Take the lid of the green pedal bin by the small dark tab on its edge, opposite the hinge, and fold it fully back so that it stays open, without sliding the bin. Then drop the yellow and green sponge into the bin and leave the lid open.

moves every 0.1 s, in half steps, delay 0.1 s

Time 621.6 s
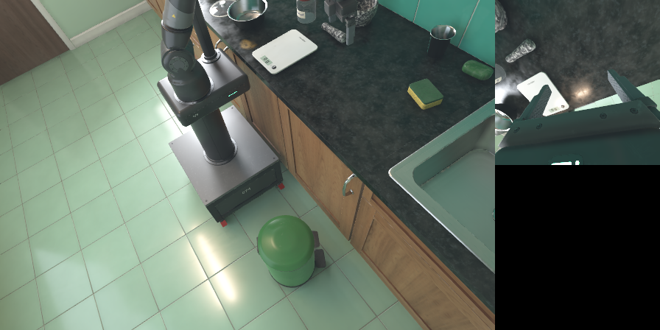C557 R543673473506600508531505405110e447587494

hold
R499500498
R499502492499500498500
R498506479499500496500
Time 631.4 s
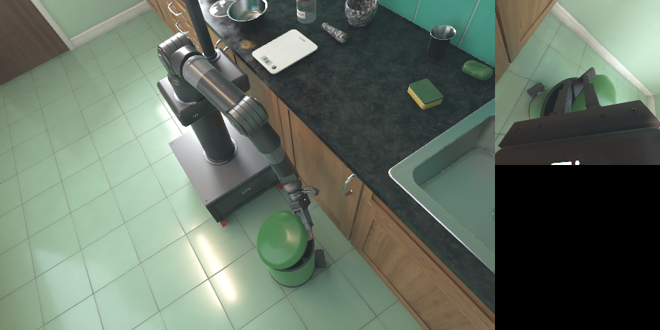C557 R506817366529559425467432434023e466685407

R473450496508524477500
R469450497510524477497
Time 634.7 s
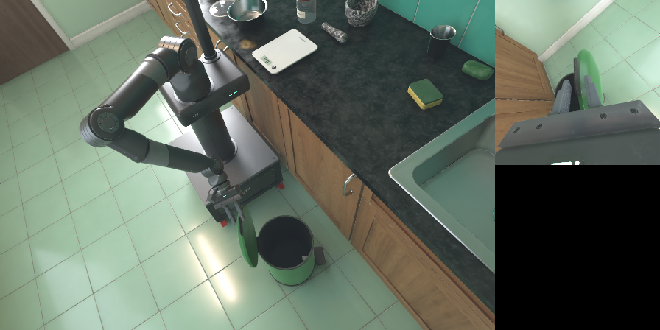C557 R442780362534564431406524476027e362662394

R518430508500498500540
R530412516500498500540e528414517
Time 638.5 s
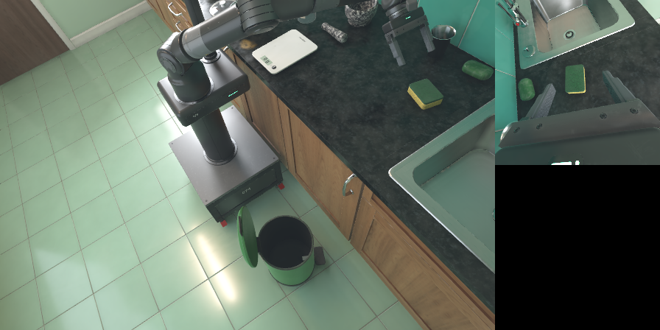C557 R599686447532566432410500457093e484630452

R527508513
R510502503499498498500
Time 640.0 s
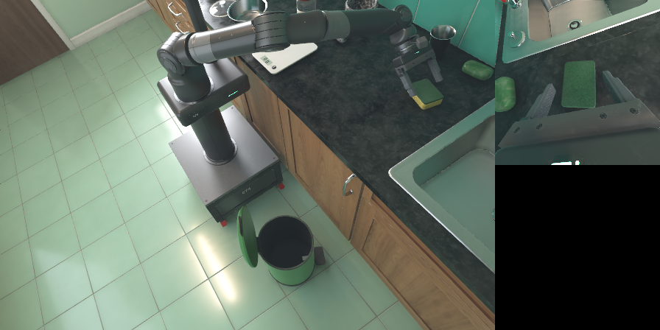C557 R608711436537565434413500451093e492647450

R503516492
R500506496500500500464
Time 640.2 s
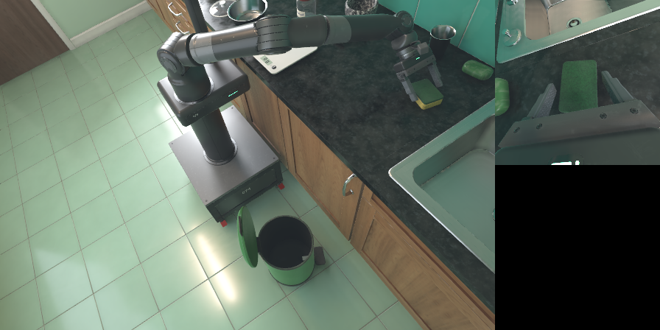C557 R609715435537565434413500451084e493650450

hold
hold
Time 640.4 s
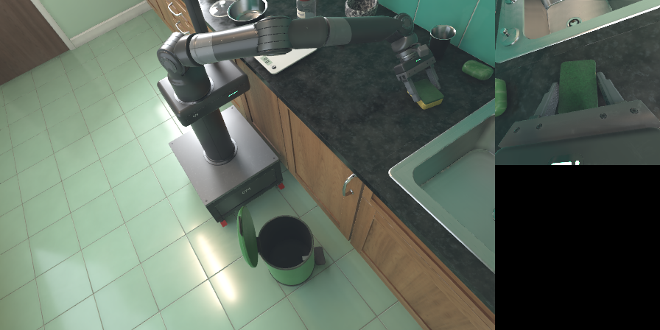C557 R609716434537565434413500451067e493650450

hold
hold
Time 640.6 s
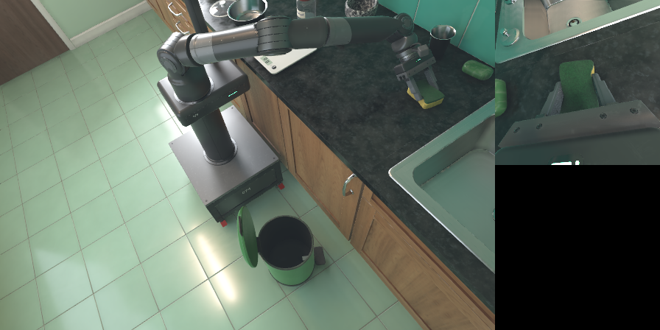C557 R609716434537565434413500451051e493650450

R497482499
R492458497e487480488
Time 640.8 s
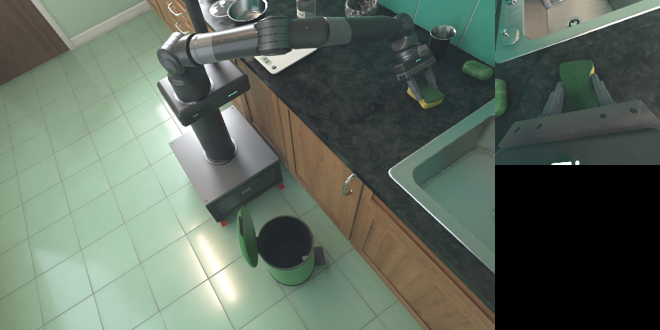C557 R609716434537565434413500451051e493650450

R478428487500500500497
R461414477
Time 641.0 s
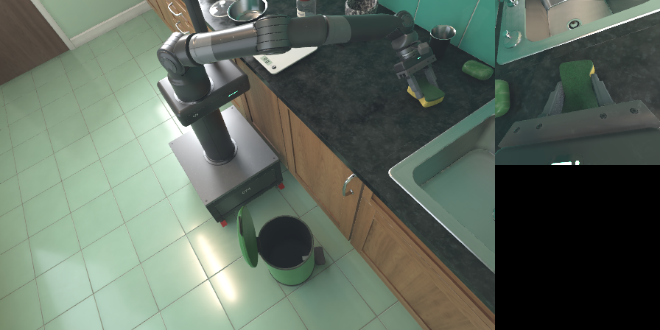C557 R608712434537565434413500451050e492648449

R441410465
R427422456
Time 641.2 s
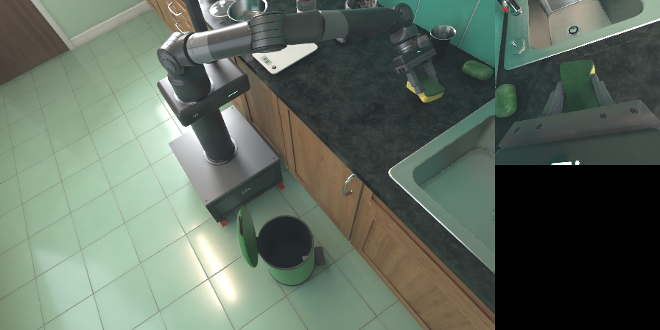C557 R605704432537565434413500451050e488642446

R413436448503502501500
R405450443503502501497
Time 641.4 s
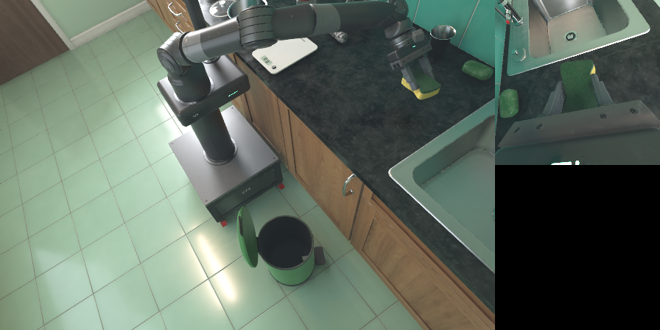C557 R598695427537565434413500451050e481634442

R401464440
R399476439500502500497e410440456
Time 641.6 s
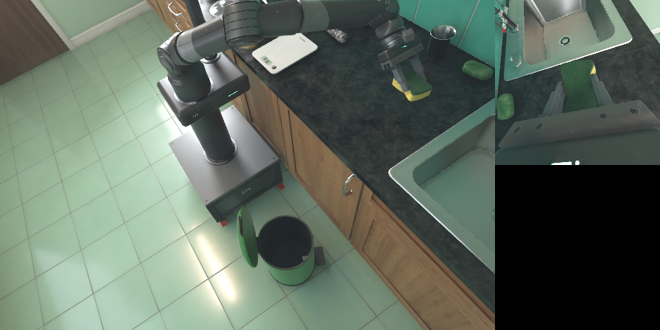C557 R588690422537566434412500452049e472626436

R399486439e409448460
R397494439501502502497e410452467
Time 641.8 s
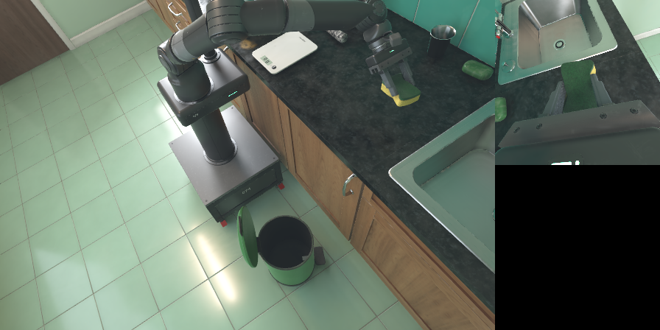C557 R578688415536566434412500452048e463620432

R396504438501502502500e412456472
R397510439501502502497e414462478
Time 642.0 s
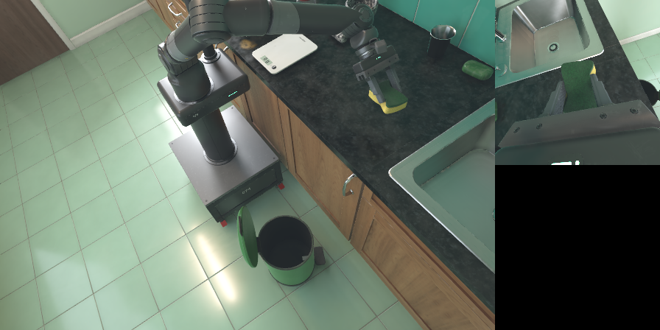C557 R568687409536566434412500452048e454615428

R399520439e417468481
R401526440500502500497e422472483
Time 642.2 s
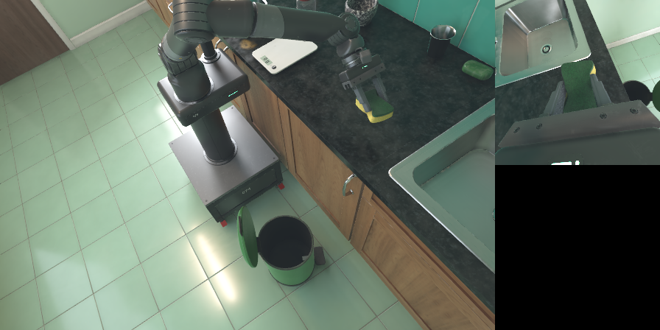C557 R558688403535566434412500453047e445611426

R401536440e428478485
R402540442502502499497e432484486
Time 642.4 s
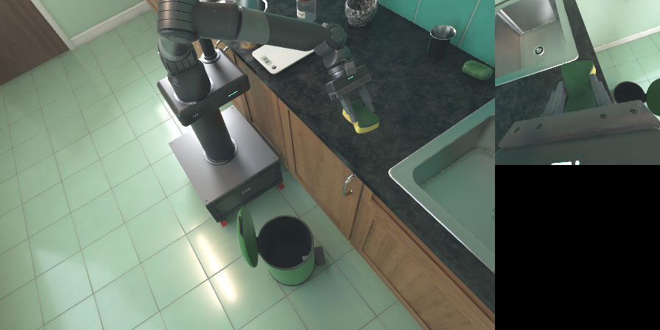C557 R548690397535566433412500453046e437608424

R405550443503502501500e440492483
R408554446501502502497e445500481
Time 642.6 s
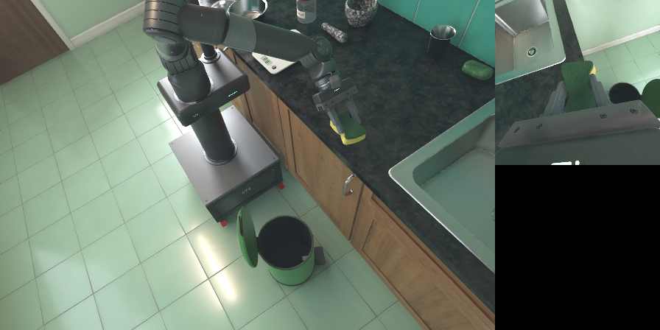C557 R538694391535566434411500454046e430606423

R413562448501502502500e452508476
R416568449e456516470
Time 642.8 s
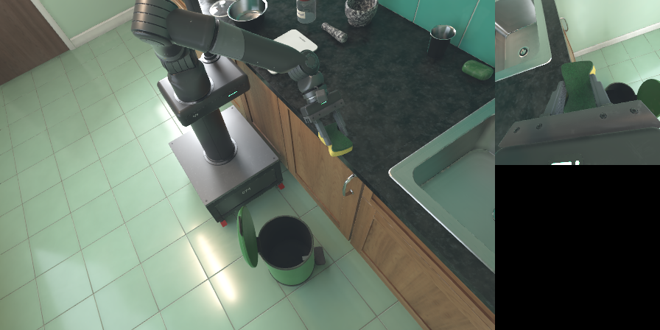C557 R528700385534566434411500454045e424606421

R418576450500502500500e460526464
R422582453500502500500e464534458
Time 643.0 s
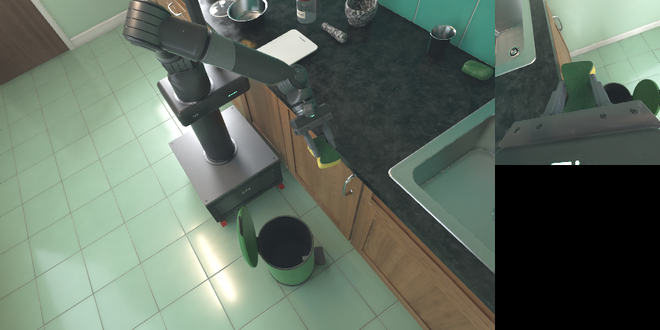C557 R520707380534567434411500455045e419607418

R427586458e468544452
R433590460500502500500e470554450
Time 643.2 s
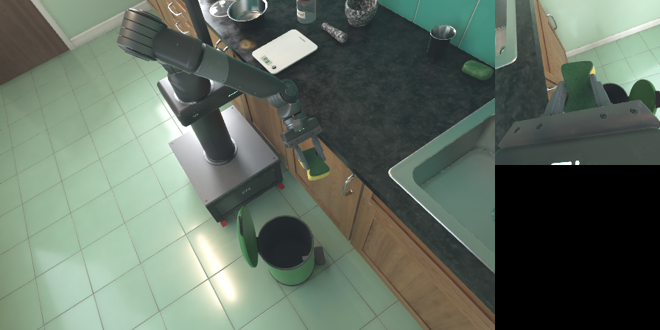C557 R512715375534567433411500455045e415610414

R438596462501502502500e473564446
R443600464
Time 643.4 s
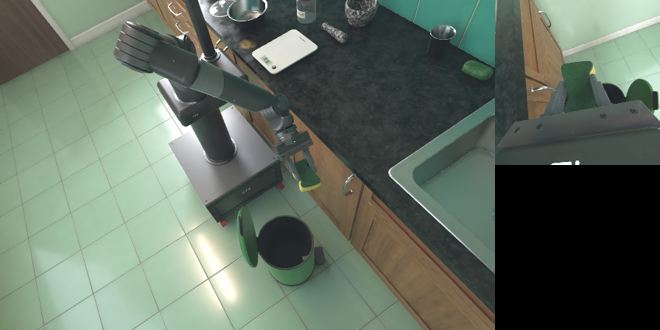C557 R505724371533567433410500456045e412615409

R447604469500502500500
R450608472500502500500
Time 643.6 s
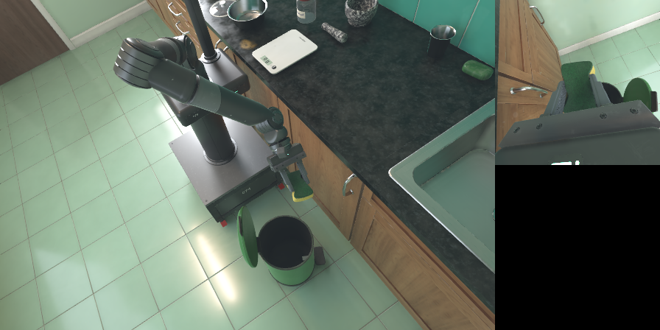C557 R500734367532567433410500456045e410622403

R458610476500502500500
R463610476500502500500
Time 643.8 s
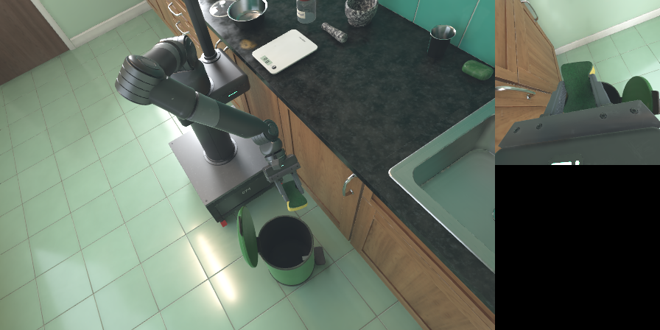C557 R494745364532567433410500457045e408631398

R467612481
R469616482500502500500
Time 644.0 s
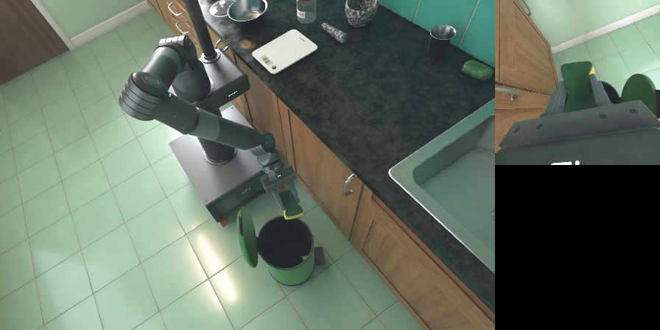C557 R491756362532567433410500457045e406640393

R475618486
R479618489501502502500
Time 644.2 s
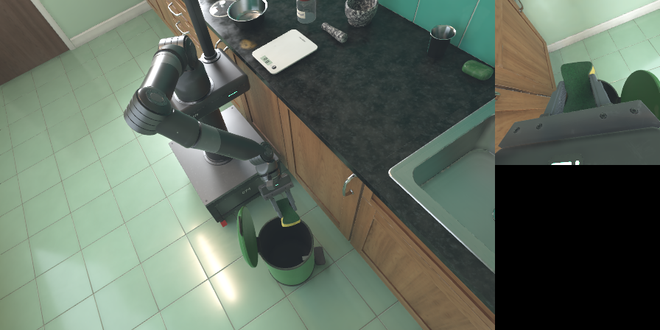C557 R488768360531567433409500458045e405651389

R484616491
R486618492
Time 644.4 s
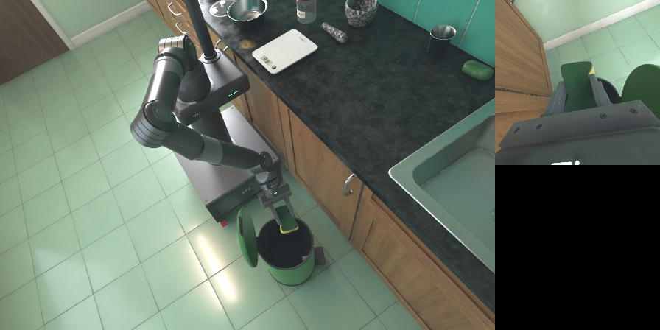C557 R486780359531568433409500458045e405661386

R486618492502502499500
R490618495
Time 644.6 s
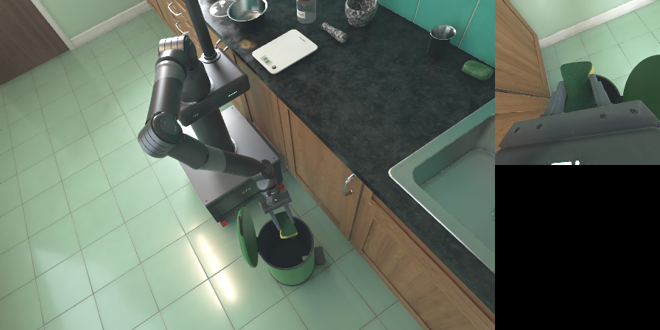C557 R484792358530568433409499459045e406672385

R492618497500502500500
R495618498
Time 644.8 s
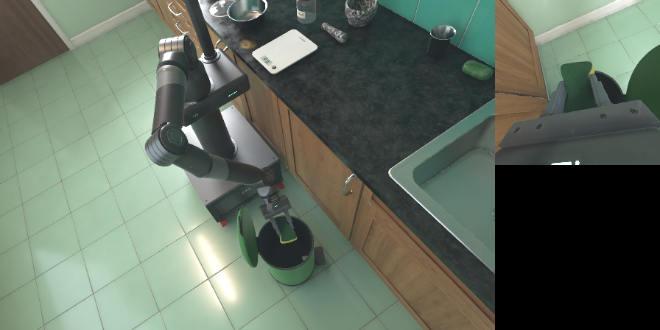C557 R483804357530568433409500459045e406683384

R496616500e520600514
R498610501
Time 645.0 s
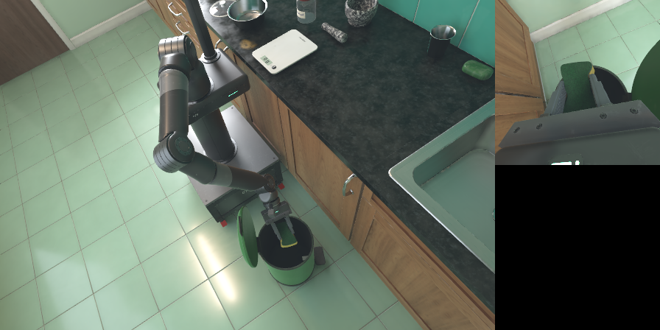C557 R483816357529568433408500460045e408694385

R500588500
R498562501
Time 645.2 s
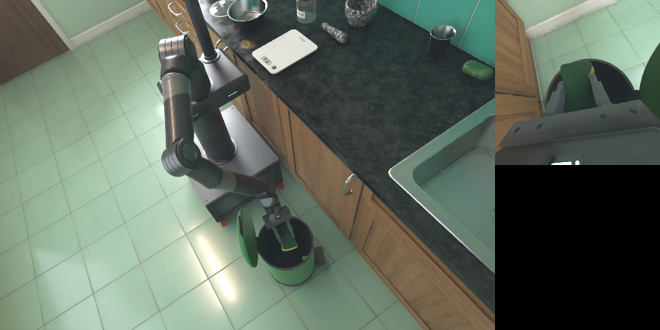C557 R483827357529568433408500460045e410703387

R500530500
hold
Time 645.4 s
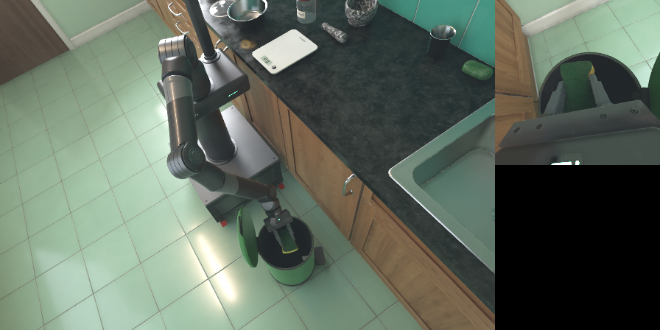C557 R482834357529568433408500460045e411710389

hold
hold
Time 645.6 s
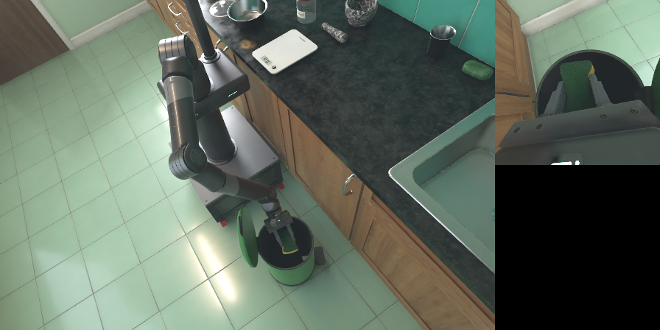C557 R482836357529568433408500460045e411711389

hold
R500500500500502500522
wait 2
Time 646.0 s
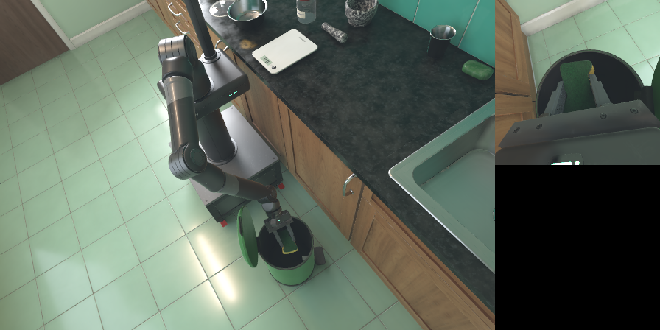C557 R482836357529568433408500460045e411711389

hold
hold
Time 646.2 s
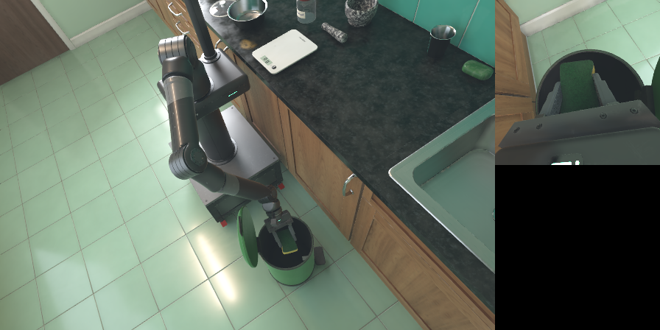C557 R482836357529568433408500461061e411711389

hold
R500496500500500500540
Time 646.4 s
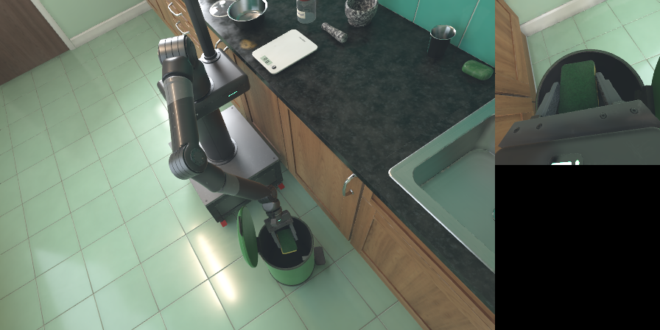C557 R482836357529568433408500461068e411711389

R500482500500500500540
R501464502500500500534
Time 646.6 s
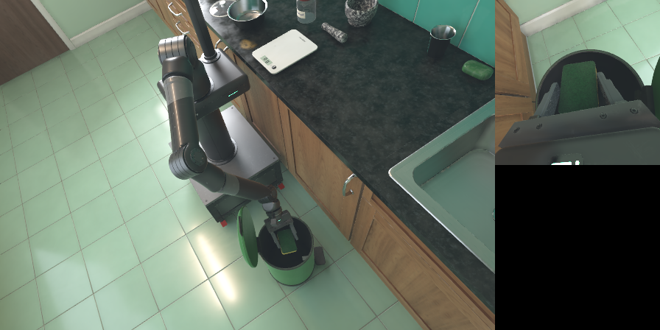C557 R482836357529568433408500461076e411711389

R501438504
R504416509
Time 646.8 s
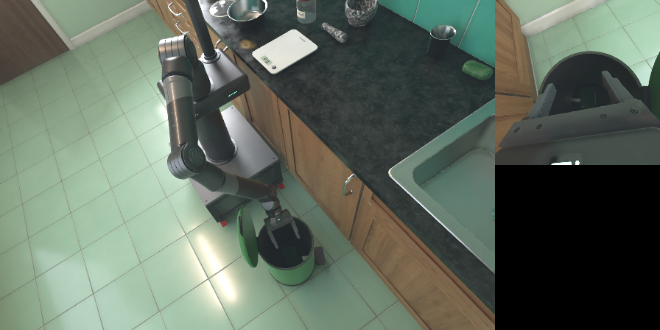C557 R482833357529568433408500461094e410708388

R504402516e492412484
R504398520
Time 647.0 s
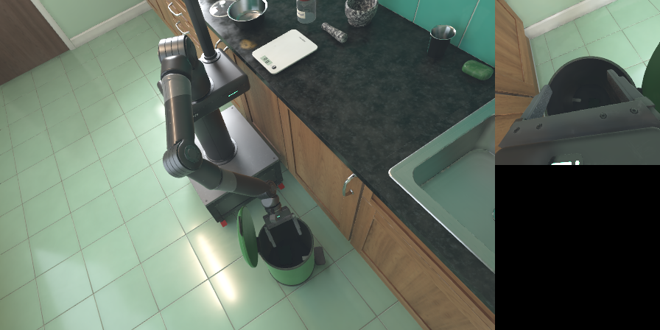C557 R483824358529568433408500461110e409702387

R506402526
R505410528
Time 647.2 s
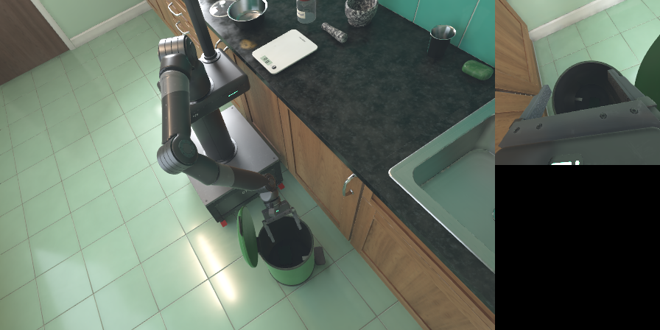C557 R483814360529568433408500460110e408693385

R505430524
R505450517
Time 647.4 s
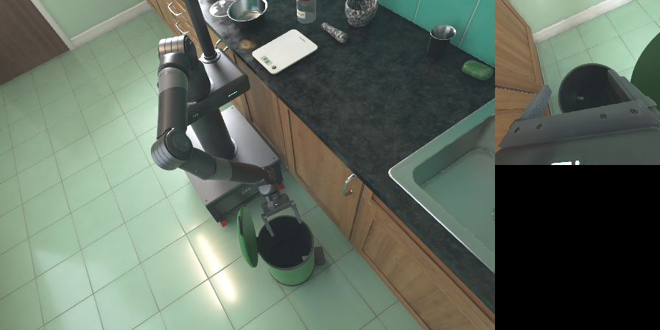C557 R483805363529568433408500461110e407685385

R502474510
hold
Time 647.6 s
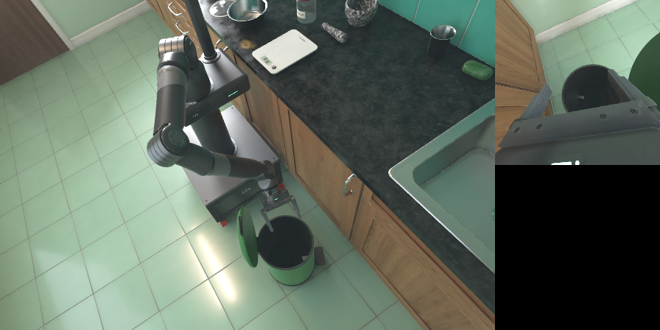C557 R484799365529568433408500461110e407681384

hold
hold
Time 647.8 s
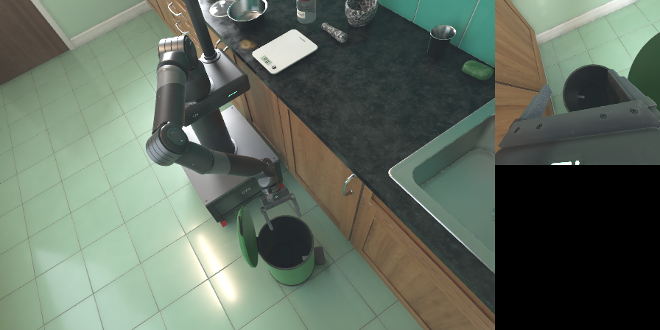C557 R484798366529568433408500461110e407679385

hold
hold
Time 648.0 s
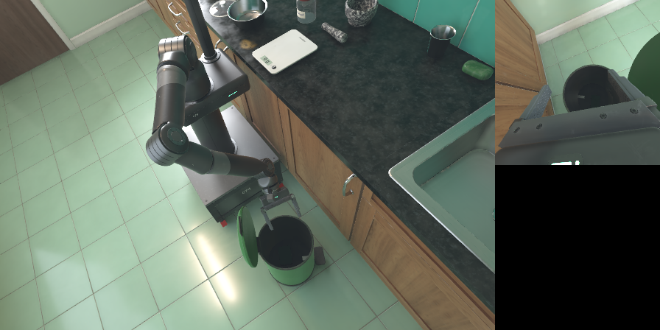C557 R484798366529568433408500461110e407680385

hold
hold
